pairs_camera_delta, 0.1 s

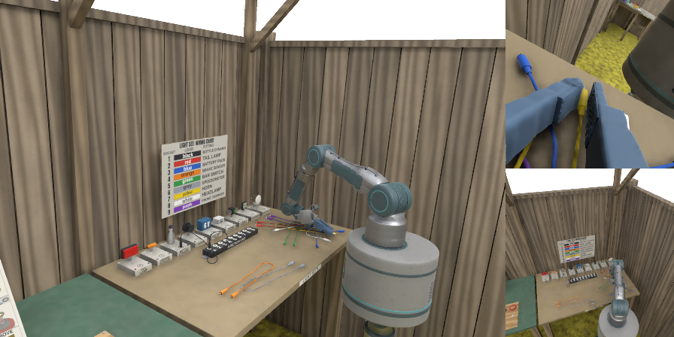R 397 323 1955, 81 49 -32, -40 7 -91, 11. Base. Camera 1619, 5 -97 -23

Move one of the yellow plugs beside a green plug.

position x=-1 y=-21 z=-4 rotation rx=-0.2 ry=+2.9 rz=+0.7 grip=-2 | base forward=+0 left=+0 turn_left=+0.0
